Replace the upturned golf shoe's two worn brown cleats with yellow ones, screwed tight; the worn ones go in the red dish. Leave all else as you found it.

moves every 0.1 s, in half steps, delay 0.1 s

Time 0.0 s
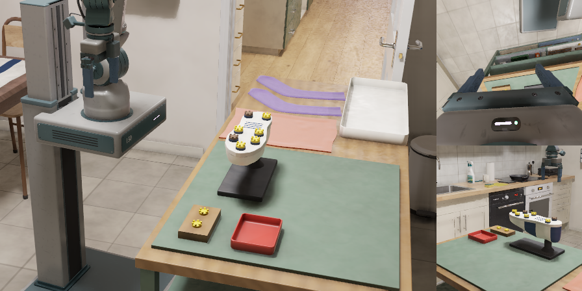C525 R437639630500600501534499594110e438563716

hold
B505500500
B518500500
B535500500
B547500499
B551500499
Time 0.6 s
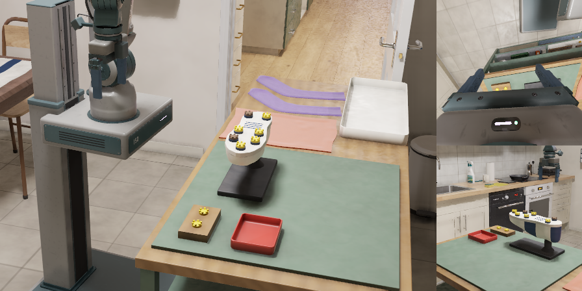C525 R445639627500600500534499594110e444563714

B545500499
B532500500
hold
hold
hold
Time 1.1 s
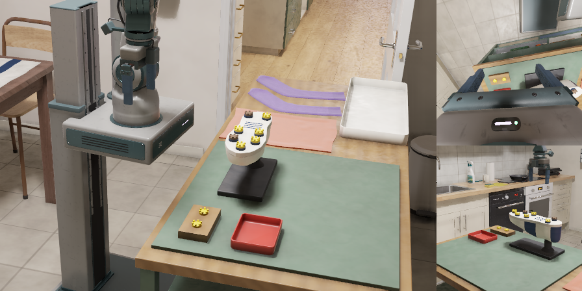C525 R460639622500600501535499594110e462564708

hold
hold
hold
hold
hold
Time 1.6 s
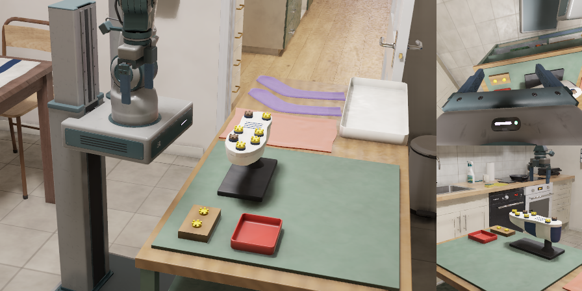C525 R460639622500600500535499594110e461563708

R502500501500504500460
R508502500500530500460
R520506501500560500460
R539514502500592500465
R552518506500612500500e548510505
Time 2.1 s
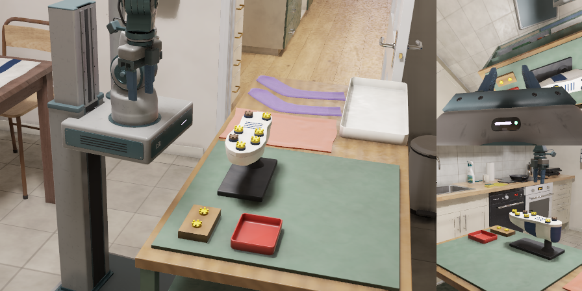C525 R464641622500600500566500575035e465564708

R561520506500622500500e564516507
R562520507500624500500e576522508
R561520506500624500500e585530509
R559520506500624500500e591536508
R561520506500624500500e595544509
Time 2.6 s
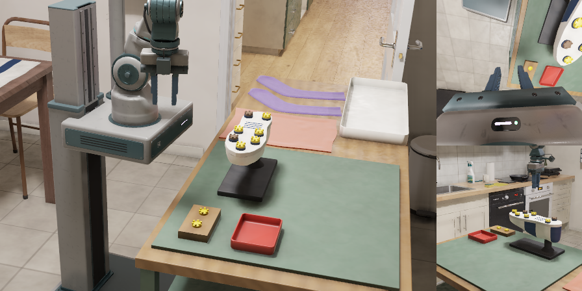C525 R477645623500600500599500489035e479568709

R562518507498624499500e595550509
R562518507498624499500e595558509
R561520506501624498500e591564508
R559522506501624498500
R561520506500624500500
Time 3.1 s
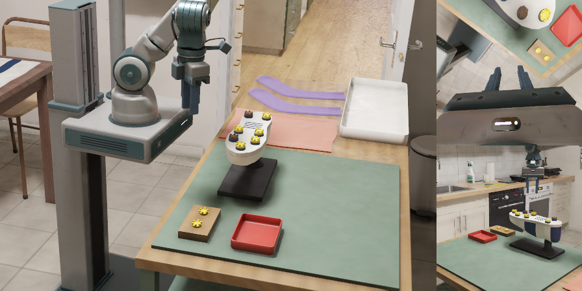C525 R493650625500600500537500407035e503582711

R562518507500624500500
R562520507498624499500e567576506
R559522506499624498500e563578505
R561520506499624498500
R561518506501624498500
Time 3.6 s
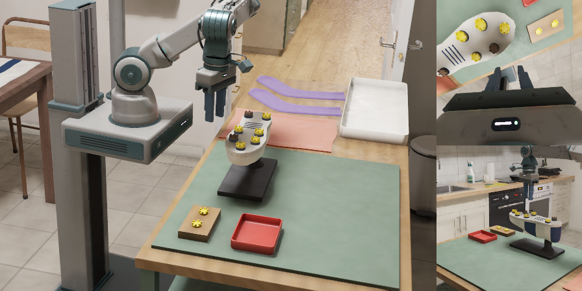C525 R510656627500600500428500431035e524604713

R557518505500622500500e539566502
R545516504500606500500e531558500
R532512503500584500500e522544502
R515506500501550498500e511522499
hold
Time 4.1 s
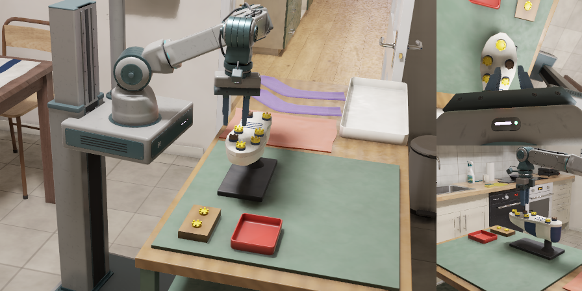C525 R520659628499600500400499502035e530615713

hold
R499500502500500500500
hold
hold
R500506500500502500497
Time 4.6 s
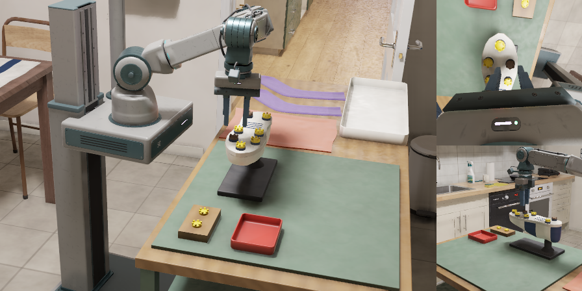C525 R520659628500600500400500506035e531616713

R498516501
R497530503500504500500
R496538505500506500500
R499534504
R499524502500504500500
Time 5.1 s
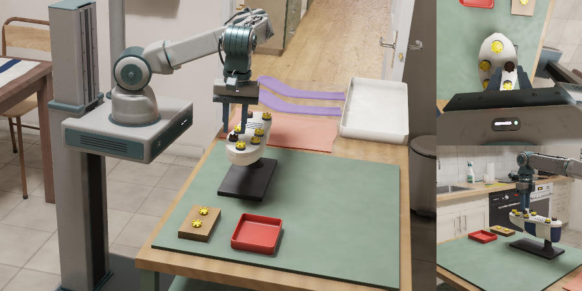C525 R519666629500600500400500510032e532619714

R500512500
hold
hold
R500500500500500500468
hold
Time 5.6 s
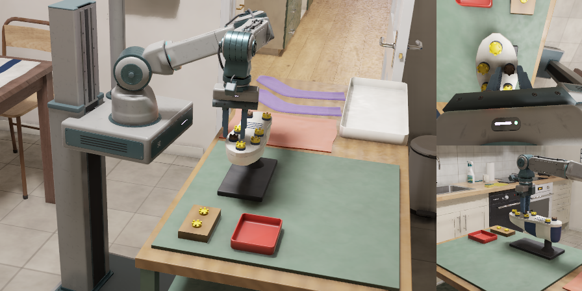C525 R519668629500600500401500511024e532620714

hold
hold
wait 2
R500500500500454500500e495488503
R500500500500408500500
R500500500500380500500e483462508
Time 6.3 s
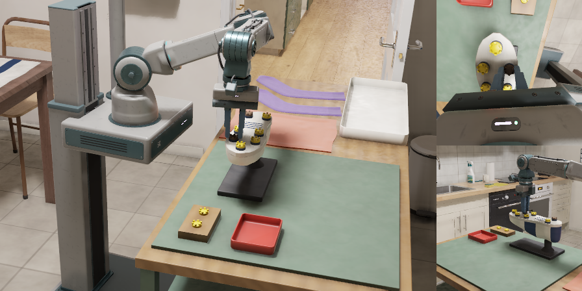C525 R519668629500600500400500501021e532619715

R500500500500378500500
R500500500500378500500e480460505
R500500500500380500500
R502500501499380502500
R502500501500380500500e473456501
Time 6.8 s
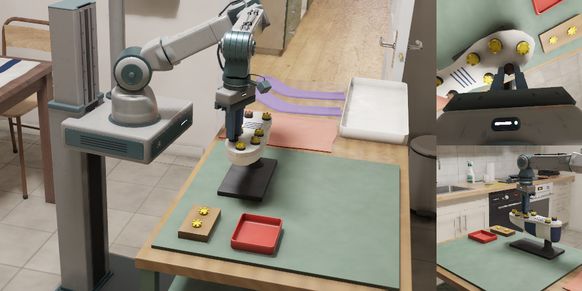C525 R519668629500600500448500414021e527609716

R502500501502380501500
R502500501502380501500
R502500501500378500500e466454497
R500500500500378500500
R500500500500380500500
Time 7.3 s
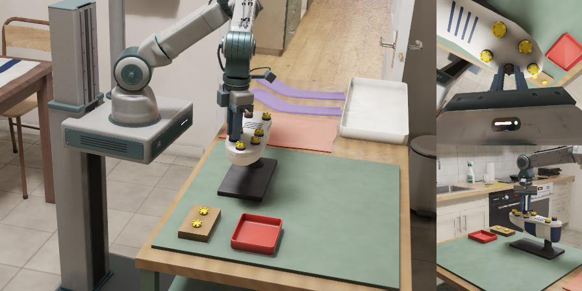C525 R519667629500600500557500418021e517595715

R500500500502380501500e459456489
R502500501502380501500
R502500501502380501500e458462486
R502500501500378500500
R500500500500378500500e457466484
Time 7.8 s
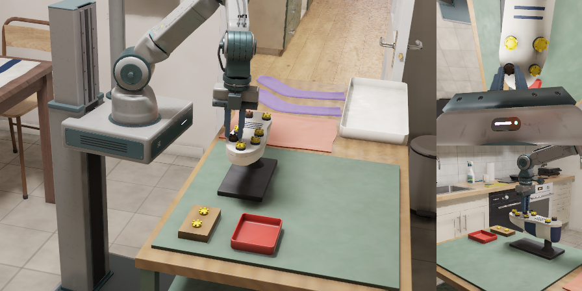C525 R519667629500600500600500508021e507585712

R500500500502380501500
R500500500502380501500
R500500500500380500500e460474481
R500500500500380500500
R500500500499380502500
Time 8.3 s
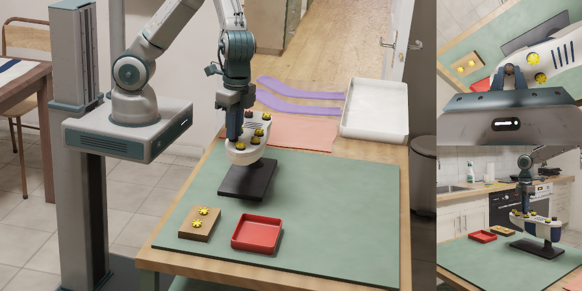C525 R519667629500600500542500591021e496577708

R500500500499380502500
R500500500500380500500e469486483
R500500500500380500500
R500500500500378500500
R500500500500378500500
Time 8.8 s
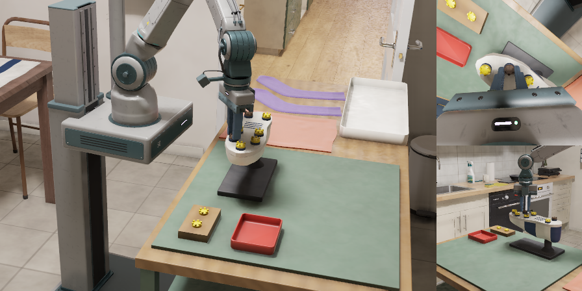C525 R519667629500600500452500588021e489574704

R500500500500380500500e476492487
R501500498500382500500
R501500498500392500500
R501500498500408500510
R501500498498442499509
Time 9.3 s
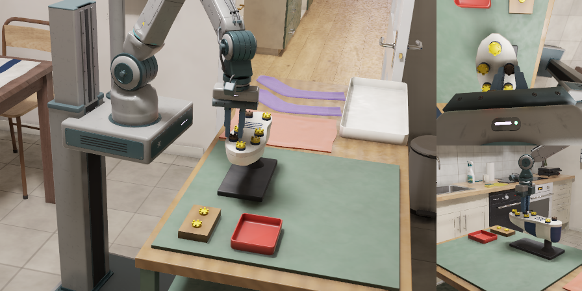C525 R519667629500600501400500505021e483572700

hold
hold
hold
hold
R500500500500546500500
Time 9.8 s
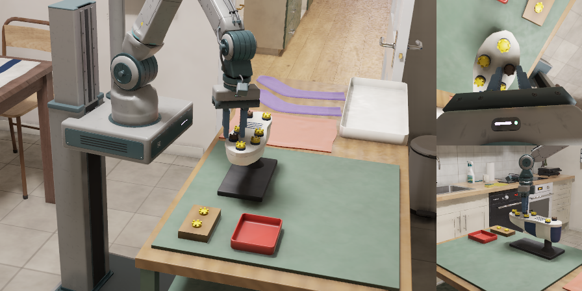C525 R519667629500600500402500479030e481572699

R499500502500594500500e522506512
R501502502500620500500
R502502501500620500500
R498500499500620500500e527510516
R499498498501620498500
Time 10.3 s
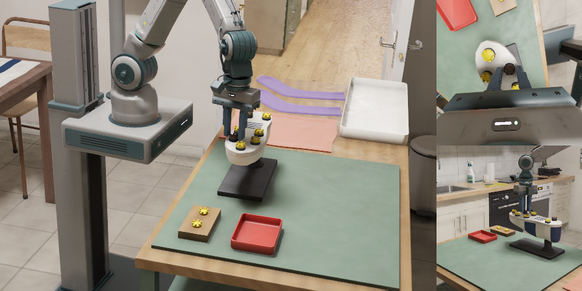C525 R519667629500600500418500558030e485573702

R500500500501620498500
R500500500500620500500e535514518
R500500500500622500500
R502500501500620500500
R500500500500620500500e538520519
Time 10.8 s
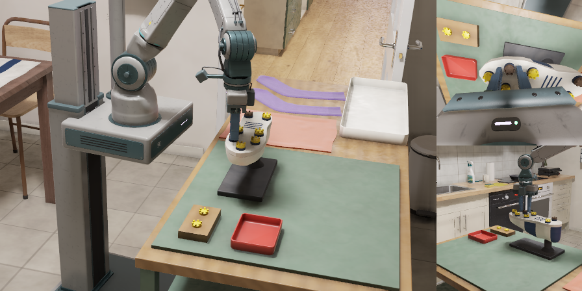C525 R519667629500600500519500598030e494577707

R498500499500620500500
R499502502500620500500e544528520
R499502502500620500500
R500500500500620500500
R500500500500622500500e545534516
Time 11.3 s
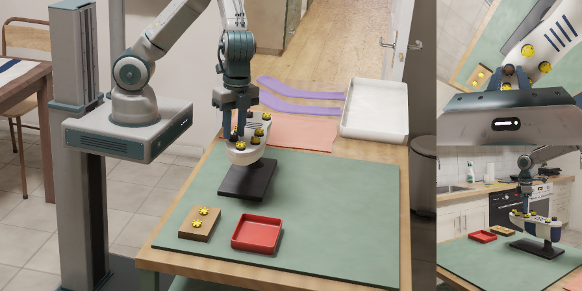C525 R519667629500600500591500542030e503582711

R500500500501622498500
R500500500501620498500e546542515
R500500500500620500500
R500500500500620500500
R500500500498620499500e539544509
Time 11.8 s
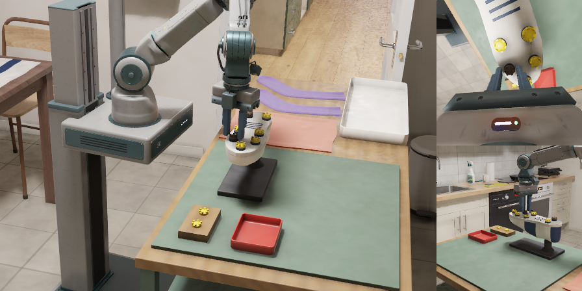C525 R519667629500600500575500434030e516593715

R498500499498620499500
R500500500500620500500e538550504
R500500500501620498500
R500502500501620498500
R500500500500620500500e529546500
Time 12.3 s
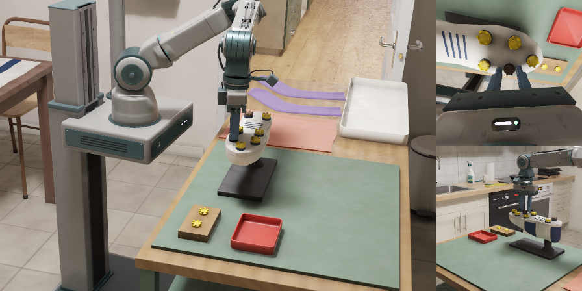C525 R519667629500600500491500400030e523603716

R500500500500622500500
R500500500500622500500e528550497
R500502500500620500500
R500502500500616500500e521546493
R500500500500598500500
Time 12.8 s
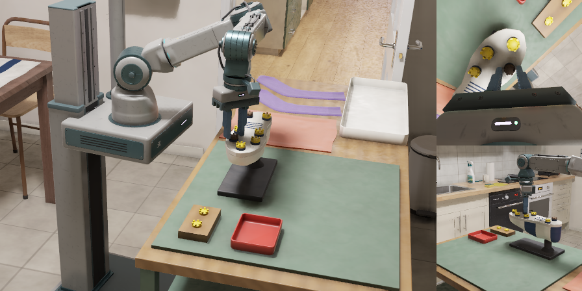C525 R519667629500600500406500467030e531616715

R500500500498574499500
R500500500500540500500
R500500500500516500500
hold
R500498500500500500470
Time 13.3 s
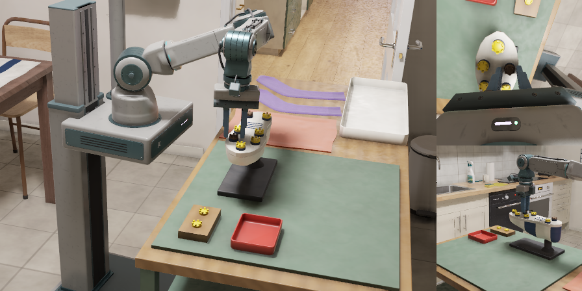C525 R519667629500600500400500501030e532619715

R500500500
hold
hold
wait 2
R500500500500452500500e497490503
R500500500500406500500
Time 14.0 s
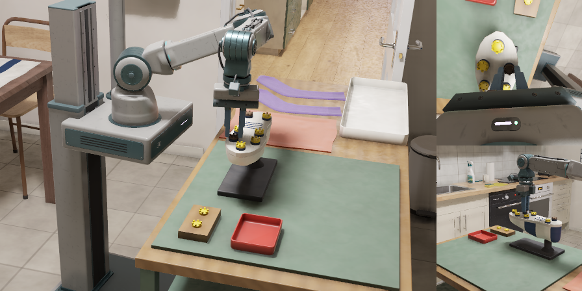C525 R519667629500600500400500500021e532619715

R500500500500382500500e484462506
R500500500500380500500
R502500501500380500500
R502500501500378500500e476456504
R502502501502378501500
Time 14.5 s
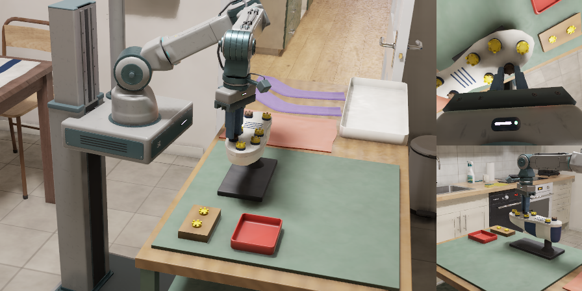C525 R519667629500600500457500410021e526608716

R502502501502380501500
R502502501500380500500e469454500
R502502501500380500500
R502502501500378500500
R502502501502378501500e462454494
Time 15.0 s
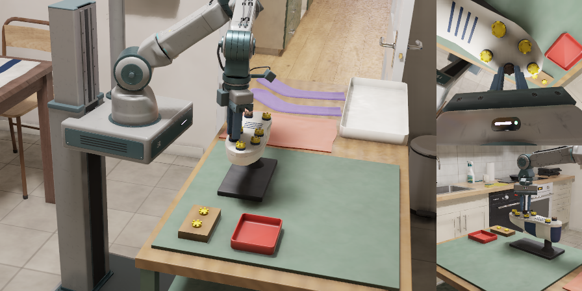C525 R519667629500600500556500417021e518596716

R502502501502380501500
R501502502500380500500e461460491
R501502502500380500500
R501502502502378501500
R499502502502378501500e455464482
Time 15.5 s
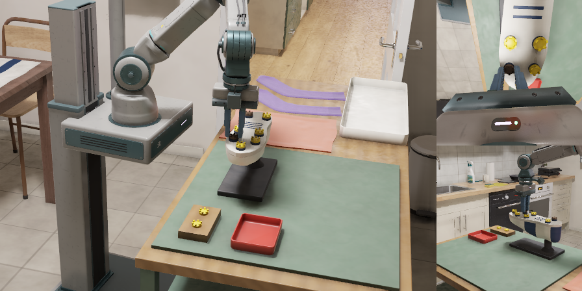C525 R519667629500600499600500508021e508586713

R499502502502380501500
R499502502499380502500
R499502502501380502500e458472480
R499502502502380501500
R499502502502380501500e464480480
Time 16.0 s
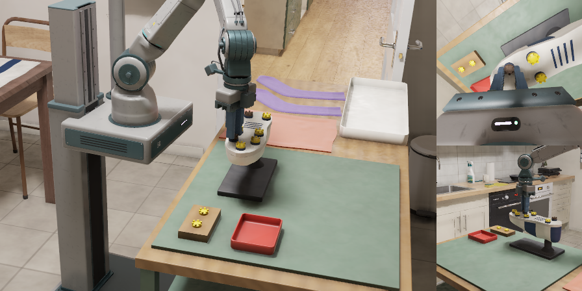C525 R519667629500600500543500590021e497578708

R499502502500378500500
R500502500499378502500
R500502500499380502500
R500502500499380502500e473488484
R500502500500380500500
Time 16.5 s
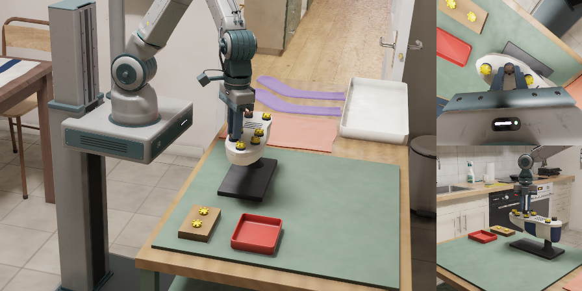C525 R519667629500600500443500582021e488574704

R500502500500380500500
R501502498500380500500
R501502498500382500500e480494488
R501502498500392500500
R501502498500410500510
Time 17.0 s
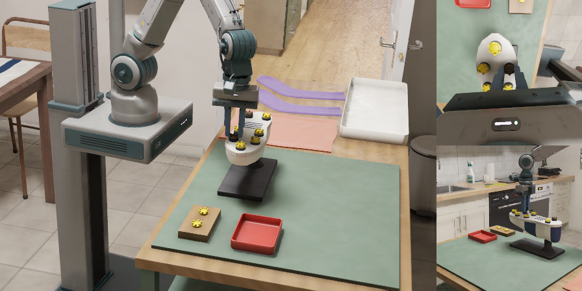C525 R519667629500600500400500495021e483572700

R501502498500446500509
R501500498498478499500
hold
hold
hold
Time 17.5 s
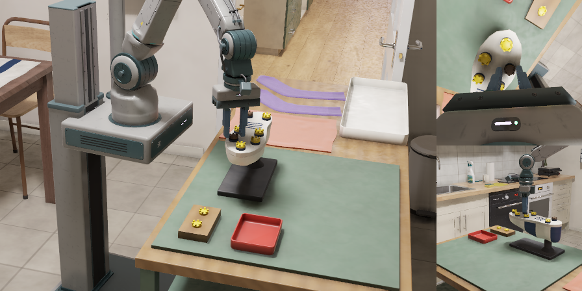C525 R519667629500600500404500471030e481571699

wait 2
R500500500500542500500
R500502500500582500500
R500502500500610500500e524508513
R498500499501616498500
R500500500501620498500
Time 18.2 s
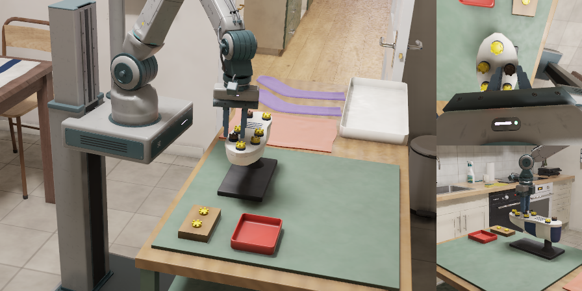C525 R519667629500600500401500517030e483572701

R500500500500620500500e531510517
R500500500500620500500
R500500500500620500500
R498500501500620500500e535516518
R500500500500620500500
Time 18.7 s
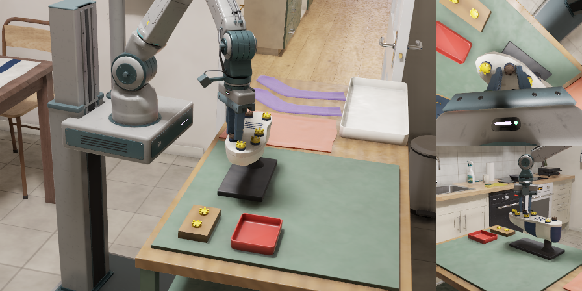C525 R519667629500600500465500594030e490574705

R502500501500620500500
R500500500501622498500e538522519
R498500499501622498500
R500500500500620500500
R500500500500620500500e545530518
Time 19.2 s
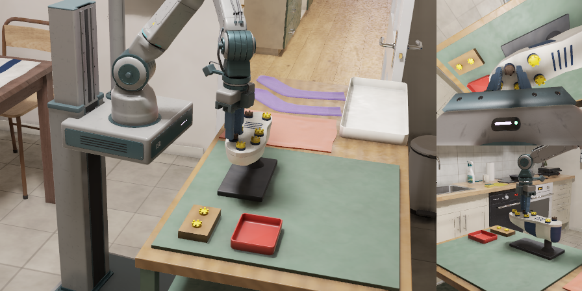C525 R519667629500600500564500577030e499579710

R500500500500620500500
R502500501500620500500
R500500500500620500500e544538514
R498500499500620500500
R500502500500620500500e544546512
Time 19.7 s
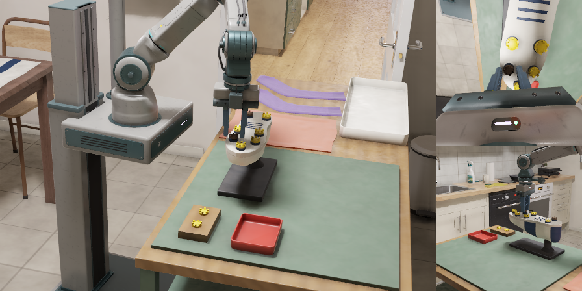C525 R519667629500600500599500483030e510588714

R500502500501620498500
R500500500499620498500e541548509
R500498500498620499500
R499500502500620500500
R500502500500620500500e533546501
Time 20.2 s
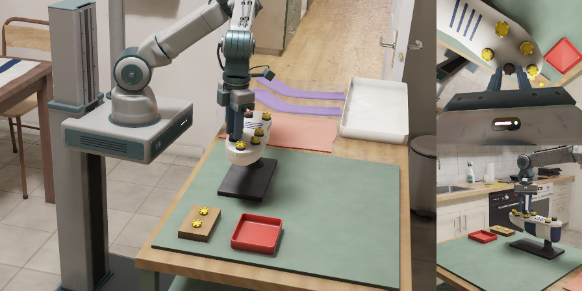C525 R519667629500600500525500403030e522601716

R498500499500622500500
R500500500500622500500e530550498
R500500500501620498500
R498500499499620498500e524548494
R500500500500616500500
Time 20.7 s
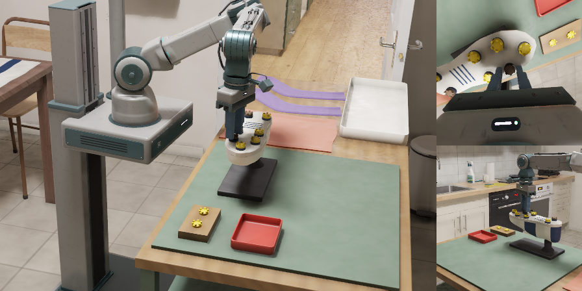C525 R519667629500600500436500423030e528611716

R500502500500596500500
R500500500500568500500
R500500500500536500500
R500500500500514500500
R500500500
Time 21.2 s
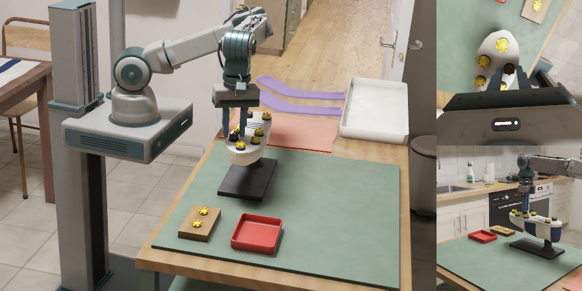C525 R519667629500600500401500485030e531618715

R498500499500500500470
hold
hold
hold
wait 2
R500500500500468500500e499498502
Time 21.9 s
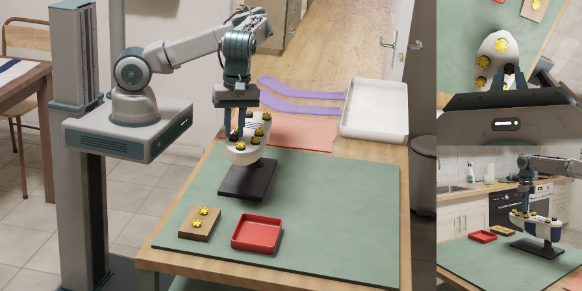C525 R519667629500600500401500485021e531617715

R500500500500436500500
R500500500500406500500
R500500500500390500500e480460505
R500500500499380502500
R500500500499380502500e476458504
